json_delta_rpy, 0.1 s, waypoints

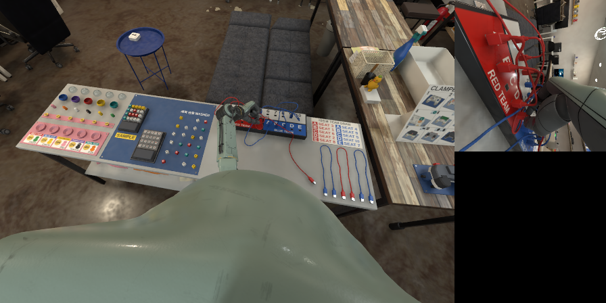R 731 -7 72, 4 -72 -69, 100 5 1, 0, tips 18 46 148, 22 69 150, 8 53 79, -13 50 71. Base. Camera 91 15 876, 46 10 -88, 23 -97 0

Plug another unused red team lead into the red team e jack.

{"arm": {"position": {"x": 0.0, "y": 0.0, "z": 2.0}, "rotation": {"roll": 0.3, "pitch": 0.1, "yaw": -0.5}, "grip": 0.11, "thumb": {"thumb_x": 2.0, "thumb_y": -12.0, "thumb_z": 1.0}, "index": {"index_x": -1.2, "index_y": 10.6, "index_z": 0.2}, "middle": {"middle_x": 0.0, "middle_y": -1.8, "middle_z": 6.5}, "ring": {"ring_x": 0.0, "ring_y": -1.2, "ring_z": 8.0}}}
